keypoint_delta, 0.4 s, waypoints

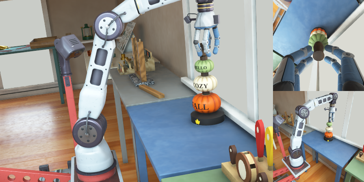R 244 237 1380, -1 100 0, 61 0 79, 34, tips 18 -25 146, 18 25 146, -18 25 146, -18 -25 147. Camera 512, -3 25 97, 99 11 0

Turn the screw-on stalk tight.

R502500517549501495453500504t500500500i500501500m500500500r500501500
